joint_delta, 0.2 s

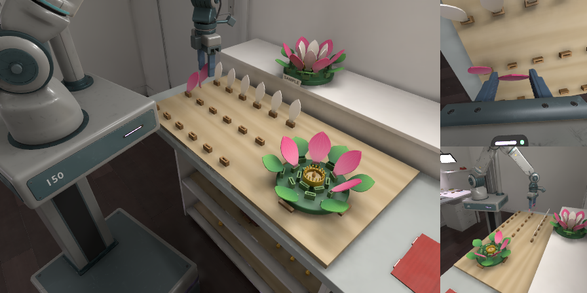R joints -66 42 26 104 -25 43 38, 96 501 139, -1 -4 -100, 93 -37 1, 53. Torso joints 573. Base. Camera 689 -186 549, -48 61 -63, 79 61 -2

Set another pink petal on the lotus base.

R538444487517556523555498 B500500500
